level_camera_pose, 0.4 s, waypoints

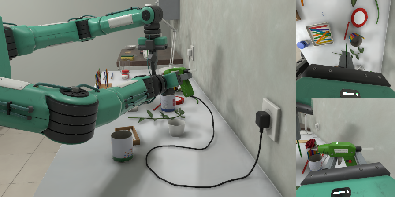R 116 256 1041, 69 3 72, 68 -37 -63, 55. L 14 241 1191, 1 100 0, 94 -1 -33, 1. Base. Camera 438, -1 30 95, 100 4 0
R529564510569503572568463437055 L504560548501600500594499467001 B500500500

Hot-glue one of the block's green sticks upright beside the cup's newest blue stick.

L506578548501600500597499476000
